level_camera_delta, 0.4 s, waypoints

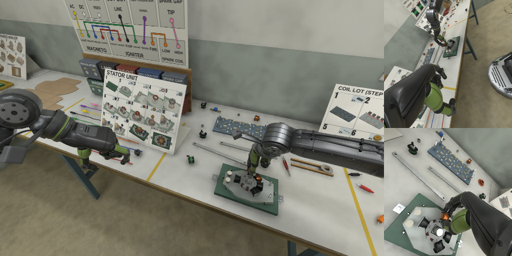R 216 518 368, -10 97 -21, 32 23 92, 20, tips 15 29 124, 24 63 125, 6 63 125, -10 43 56, -22 42 51. L -221 378 277, 0 100 -1, -96 0 -27, 37, tips 15 -11 114, 15 -83 115, 6 -43 74, -10 -40 66, -21 -39 60. Base. Head 6 41. Camera 1383, 0 66 75, 100 0 0

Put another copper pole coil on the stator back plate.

R500506500500500501485t501510497i499495498m501496498r500500500l501499501 L501500500500500500501t500500500i500501500m500500500l500500500 B500500500 E501500
